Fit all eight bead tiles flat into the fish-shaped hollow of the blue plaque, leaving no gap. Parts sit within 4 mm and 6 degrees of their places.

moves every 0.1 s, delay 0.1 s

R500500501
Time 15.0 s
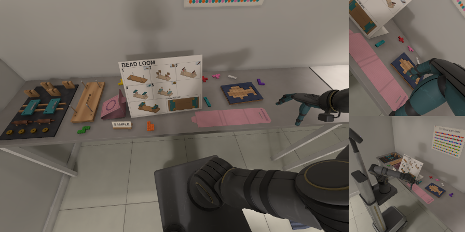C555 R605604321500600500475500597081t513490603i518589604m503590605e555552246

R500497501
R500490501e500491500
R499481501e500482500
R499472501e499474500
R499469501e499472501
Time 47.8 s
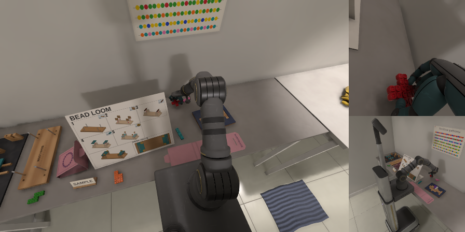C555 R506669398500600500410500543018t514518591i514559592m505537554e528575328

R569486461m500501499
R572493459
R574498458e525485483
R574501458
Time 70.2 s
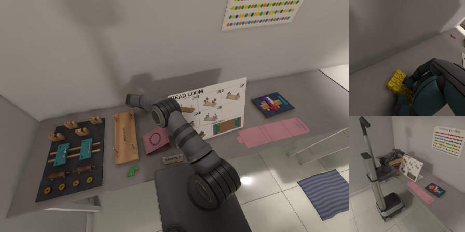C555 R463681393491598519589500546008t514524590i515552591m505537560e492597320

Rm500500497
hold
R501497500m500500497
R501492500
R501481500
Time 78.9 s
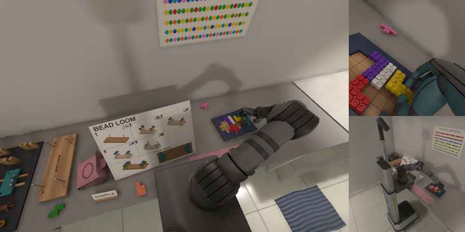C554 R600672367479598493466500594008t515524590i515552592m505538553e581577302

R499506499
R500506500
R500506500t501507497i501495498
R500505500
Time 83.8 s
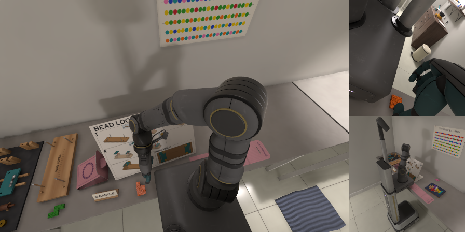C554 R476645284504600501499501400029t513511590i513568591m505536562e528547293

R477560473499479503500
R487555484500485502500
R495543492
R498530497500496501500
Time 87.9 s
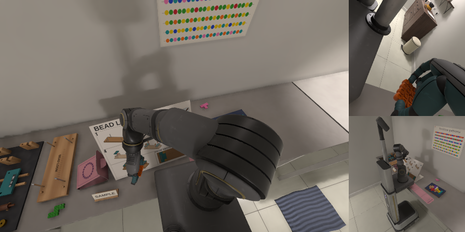C554 R470630284501600500480500402022t514515591i514562591m505537553e522544264

R527440554500534501500e493506477
R534446561500536500500e494503495
R539454565500538500500e496499509
R545463568500539500500e499496518
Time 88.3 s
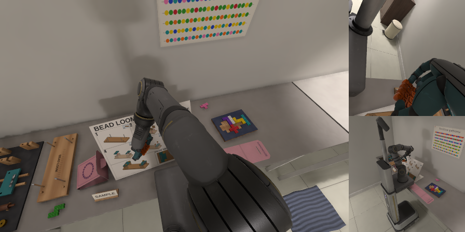C554 R477613299499600500448500414022t514515591i514562591m505537553e519547254

R550471568500540500500e503494524
R555478567500540500500e507493528
R560485565500540499500e511494530
R565491562500540499500
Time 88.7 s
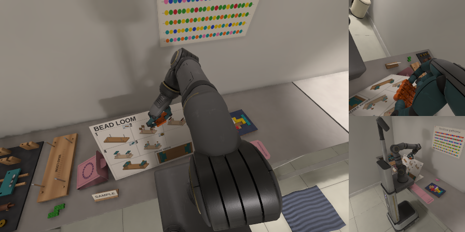C554 R492602320499600500417500444022t514515591i514562591m505537553e519545260

R569497558500541499500
R572502554500541500500
R575508549500541500500
R577514544500540500500
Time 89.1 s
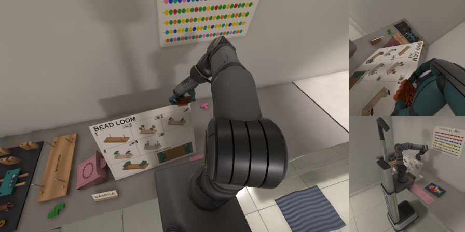C554 R513600338500600500401500485022t514515591i514562591m505537553e525544269

R578520539500540499500
R578528534500539499500
R576535529501538499500
R573544524501537499500
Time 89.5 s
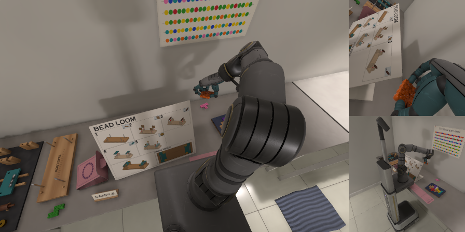C554 R537605351499600499404500529022t514515591i514562591m505537553e533543277

R569552519501536499500
R563560515500535499500
R556567512500533499500
R546574509500532499500e538512517
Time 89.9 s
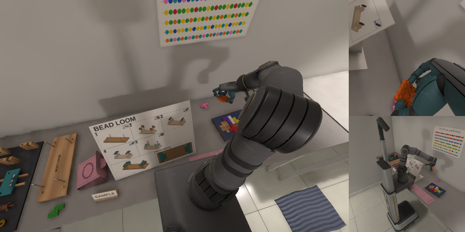C554 R559620358499600500423499564022t514515591i514562591m505537553e543545282

R538580506500530499500e542516517
R529581504500528499500
R520579502500524499500
R512572501500519499500
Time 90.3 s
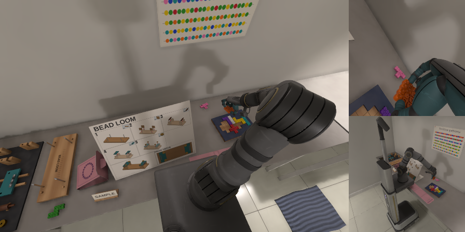C554 R573645361499600500449500586022t514515591i514562591m505537553e556550288

R507562500500514499500
R503548500
R501533500
R500519500
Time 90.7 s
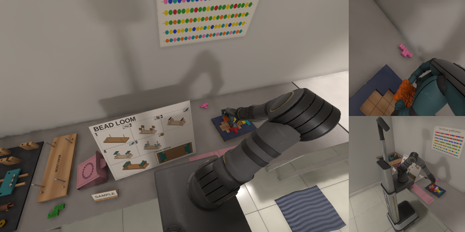C554 R576666361500600500465500594022t514515591i514562591m505537553e568558292

R500509500500501500500
hold
Rt499508498m500500499
hold
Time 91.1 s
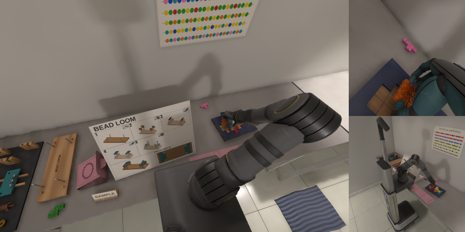C554 R576671361500600500467500594022t514515591i514562591m505537553e572561293

hold
hold
R500504500499500500500
R500507500498501500500
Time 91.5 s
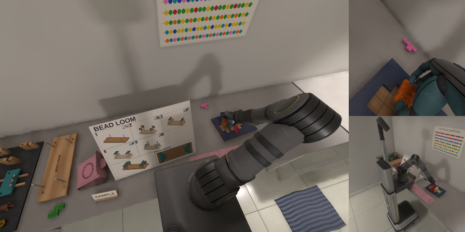C554 R576671361500600500467500594022t513516591i514562591m505537552e572561293

R500509500
R500509500
hold
R500505500
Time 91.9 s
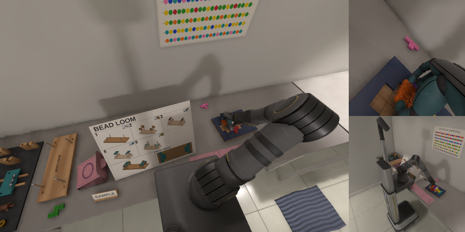C554 R576673361500600499467501595022t512516591i514562591m505537552e573562294

R500503500
R500503501t500506498i501493498
R500502501t500502500i500498500
Rt500499500i500501500
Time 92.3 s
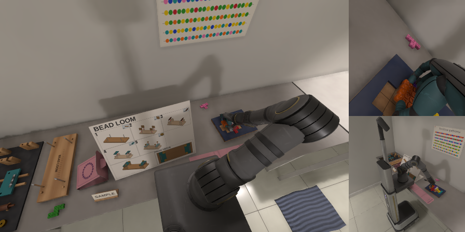C554 R576675360500600499468501595022t512516591i514562591m505537552e574564294

Rt500498500
R500500500t500498500i500502500
Rt499498500i500502500
hold
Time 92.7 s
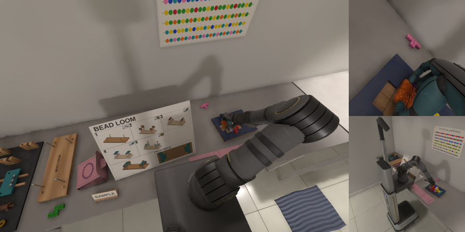C554 R576675361500600499468501595025t512514591i513564592m505537552e574564294

Rt500499500m500499504
Rt501500500m500500505
Rm500500505
Rm500500505
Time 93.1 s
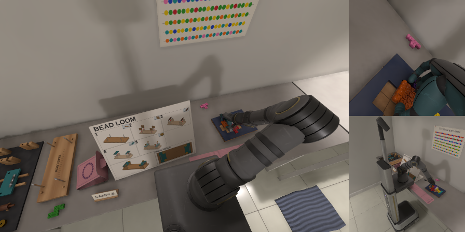C554 R576675360500600499467501595026t512512591i513566592m505537555e574564294

Rm500500505
hold
R500497501
R500492500m500500501
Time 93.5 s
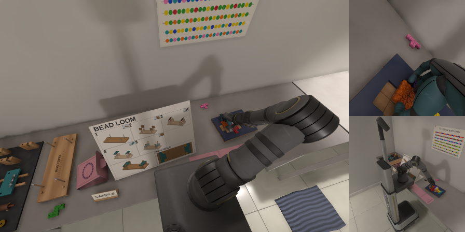C554 R576675360500600499467501595026t513513591i513566592m505537561e574564294

R498483502t500498500i499502500
R496472506500499500500
R489468518500497500500i500502500
R479471534500495500500
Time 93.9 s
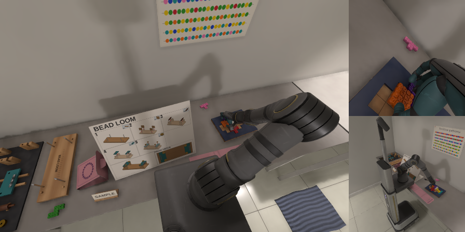C554 R576671361500600499467501594028t513511591i513567592m505537562e571561294

R468479551500493500500
R461488564501491500500
R458496568501491500500
R459503566501491500500
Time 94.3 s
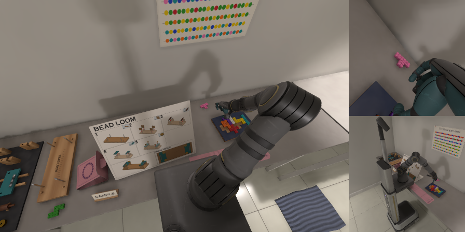C554 R568663374500600499461501592029t513511591i513568592m505537562e563559301

R465511557501493500500
R473518544
R482522528
R491520515501499500500
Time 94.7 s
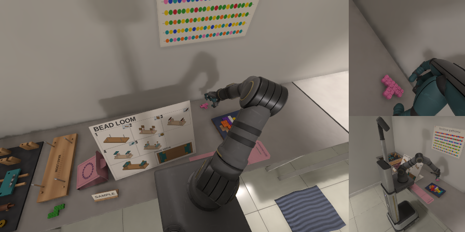C555 R555666393500600499453501588029t513511591i513568592m505537562e558567314

R496515506
hold
hold
hold
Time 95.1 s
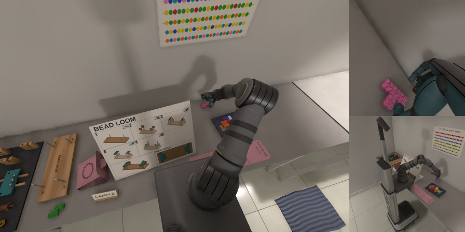C555 R552671397500600500452500588029t513511591i513568592m505537562e558572318

hold
R501509500
R501517500
R500522500
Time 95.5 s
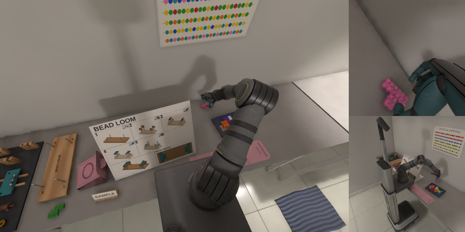C555 R553672397500600500452500588029t513511591i513568592m505537562e559573318

R500519500
R500513500
R500508500t500503500i500497500
Rt501506500i500495500
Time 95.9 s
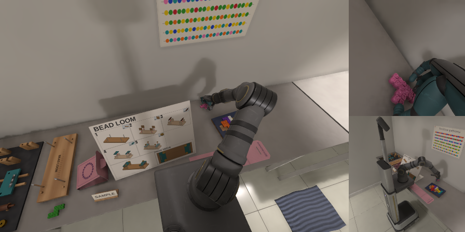C555 R553678397500600500452500588029t513511591i513568592m505537562e561577319

R500501500500501500500i500495500
Ri501495500
R500499500500500500500i501495500
Rt499498499i500499499
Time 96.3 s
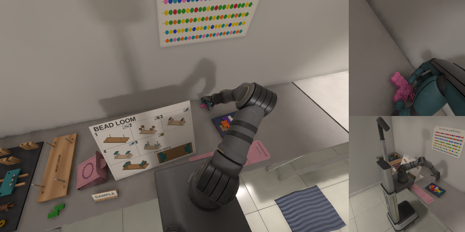C555 R553679397500600500453500588022t514516591i514563592m505537562e561578320

R500500500t499501499i500497499m500500499
Rt500502499m500500497
Rt501504499i501496499
Rt501505499i501494498m500500497
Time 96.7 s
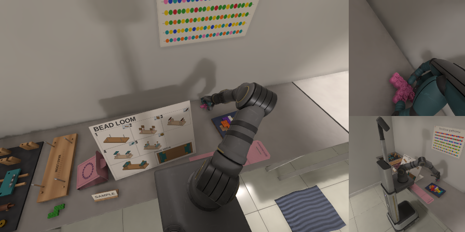C555 R553679397500600500452500588022t513515591i514562591m505537560e561578320

Rt500506499i501492498m500500497
hold
Rm500500497
R499501500
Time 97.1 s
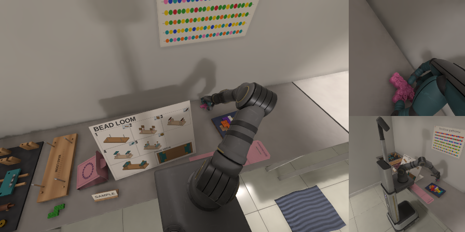C555 R553679397500600500452500588022t514515591i514562592m505537557e561578320

hold
Rm500500498
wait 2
R500496500m500501498
R500488499
R503474498
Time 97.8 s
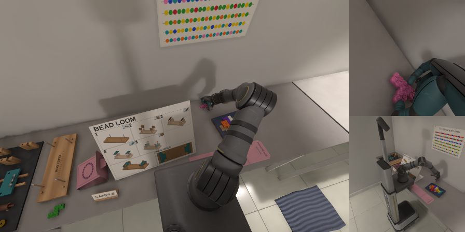C554 R554679397500600500452500588022t513515591i514562592m505537554e563577320

R508463493500501500500
R522460481500503500500
R538464467500504500500
R552474454500506500500e511473463
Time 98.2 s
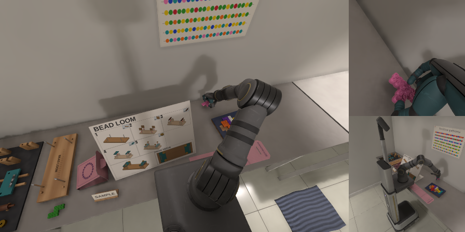C555 R555669395500600500453500588022t513515591i514561592m505538552e560571315

R561484447500506500500
R565493443499507500500
R566498443499507500500
R563503445499507500500
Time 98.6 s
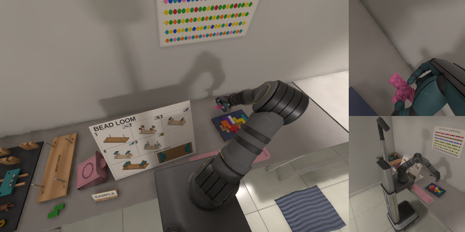C554 R574662380500600501459500591022t513515591i514561592m505538552e565562303

R557508449500505500500
R547515458500504500500
R535520469
R521521482
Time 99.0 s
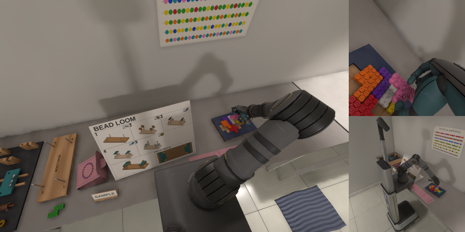C554 R593664363500600501465500594022t513515591i514561592m505538552e572562295

R510518492
R503511498
R500506500
hold
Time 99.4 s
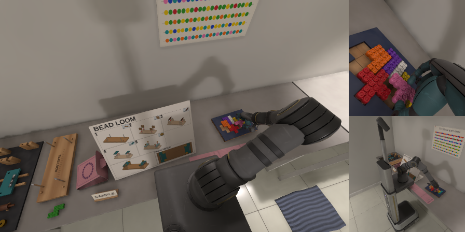C554 R598670358500600500466500594022t513515591i514561592m505538552e576565294

hold
hold
R499502501499501501500
R500504501498502502500
R500506501
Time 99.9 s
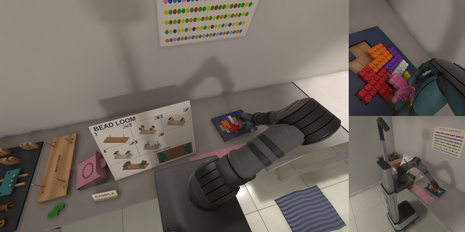C554 R598671358500600500466500594022t513515591i514561592m505538552e576566294

R500507500
R500506500
R500504500
R500503501
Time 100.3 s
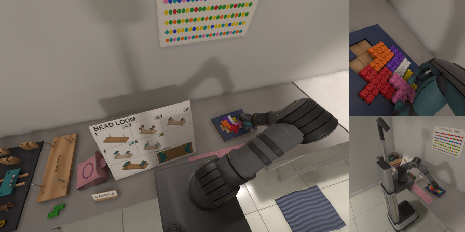C554 R598673358498600498468501595022t513515591i514561592m505538552e577567295

R499503501t500505498i501494498
Rt500502499i500498499
Rt500499500i500501500
R500500500t500498500
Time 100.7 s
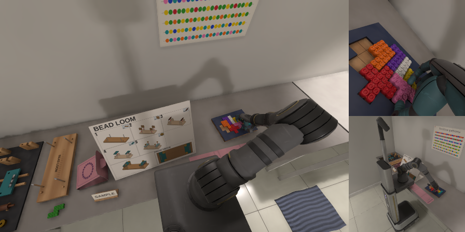C554 R598674358498600499468501595022t513515591i514562592m505538552e578568295

Rt500497500i500502500
Rt500497500i500504500m500499503
Rt500499500m500498506
Rm500499507
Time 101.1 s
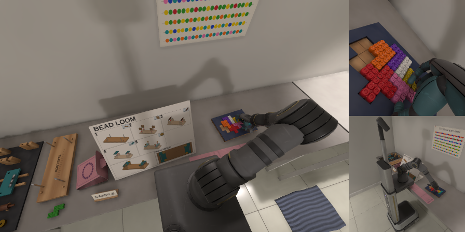C554 R598674358498600499468501595026t513513591i514564592m505538553e578568295

Rm500499506
Rm500500504
Rm500500503
hold
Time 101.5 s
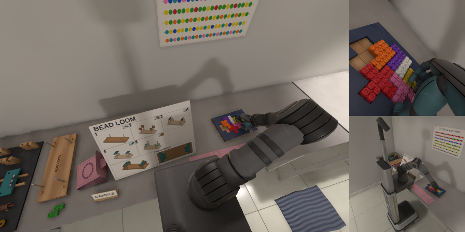C554 R598674358498600499468501595026t513512591i514566592m505536561e578568295

hold
R499493500
R499484500t499498500i499502500
R498467501500498500500
R496450501500496500500
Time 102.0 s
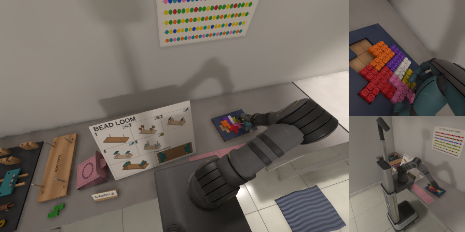C554 R598672358498600499468501595027t513512591i513566592m505536562e577567295

R488432502500492500500
R479420502500488500500
R466416503500485500500
R455418503500483500500
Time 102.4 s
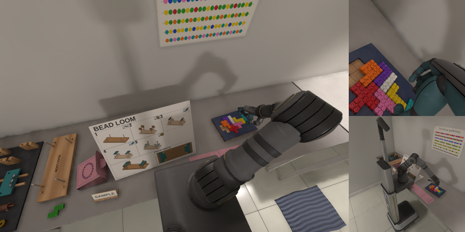C554 R595653358499600499461500592029t512511591i513568592m505536562e567557292

R442425503500482500500
R432432502500480500500
R423440501499479501500
R418448500499478501500
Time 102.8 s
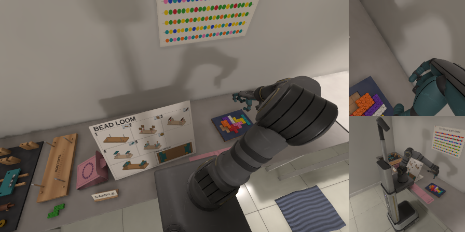C554 R579628359500600499445501583029t512511591i513568592m505536562e551547285

R414456498500478501500
R410462496500477501500
R408468493500477501500
R406472490500476501500
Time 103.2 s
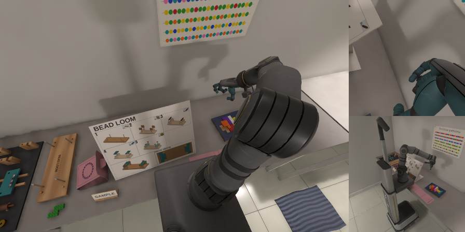C554 R553612359500600499426501568029t512511591i513568592m505536562e537544278

R406477487500476500500
R406481484500476501500
R406485480500476501500
R407488477500476501500e485501486
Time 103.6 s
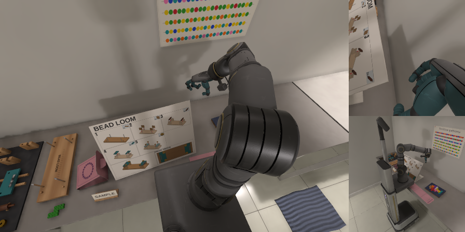C554 R523604355501600499411501546029t512511591i513568592m505536562e528543272

R407490474500477501500e488501489
R408492471500477501500e491501493
R409495467500478501500
R410497464500478501500
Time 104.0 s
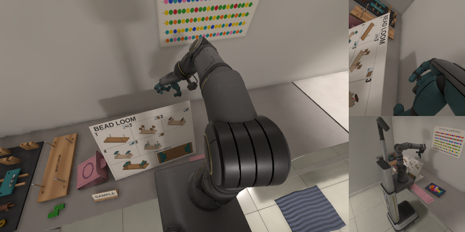C554 R493601347501600499402501521029t512511591i513568592m505536562e524544268

R412499460500479501500
R413501457500479501500
R415503454500480501500
R417504451500482501500
